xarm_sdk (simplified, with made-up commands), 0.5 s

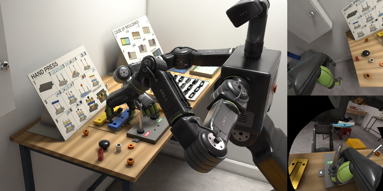R 400 17 48, -22 -36 -90, -87 50 2, 24, tips 15 20 124, 15 74 125, 6 44 74, -10 40 66, -21 39 60. L 343 420 231, 0 -1 -100, -94 -34 0, 26, tips 15 -18 124, 15 -75 125, 6 -43 74, -10 -40 66, -22 -39 60. Base. Camera -176 1340 828, 39 -81 -43, -90 -44 2
right.set_servo_cartesian([399.6, 17.1, 47.6, 179.0, -25.2, -119.6])
right.set_gripper_position(209)
right.move_thumb(15.4, 20.2, 124.2)
right.move_index(15.5, 73.9, 125.3)
right.move_middle(6.2, 43.7, 73.8)
right.move_ring(-9.8, 40.4, 65.7)
right.move_little(-21.5, 39.2, 59.6)
left.set_servo_cartesian([342.7, 420.0, 230.6, 179.9, -0.6, -69.9])
left.set_gripper_position(232)
left.move_thumb(15.2, -18.2, 124.4)
left.move_index(15.0, -75.4, 125.4)
left.move_middle(6.4, -43.4, 74.4)
left.move_ring(-9.8, -40.2, 65.8)
left.move_little(-21.7, -39.3, 59.8)
base.move(0.0, 0.0, 0.0)

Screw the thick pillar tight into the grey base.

right.set_servo_cartesian([398.3, 16.9, 37.3, 179.8, -25.1, -87.1])
right.move_thumb(15.4, 20.3, 124.3)
right.move_index(15.3, 74.4, 125.4)
right.move_middle(6.2, 43.8, 74.0)
right.move_ring(-9.8, 40.4, 65.3)
right.move_little(-21.3, 39.0, 59.1)
left.set_servo_cartesian([342.4, 420.0, 230.5, 179.9, -0.6, -70.0])
left.set_gripper_position(230)
left.move_thumb(15.0, -17.6, 124.6)
left.move_index(15.1, -75.8, 125.3)
left.move_middle(6.4, -43.4, 74.5)
left.move_ring(-9.9, -40.1, 65.7)
left.move_little(-21.5, -39.3, 59.9)
base.move(-0.1, -0.2, 0.0)
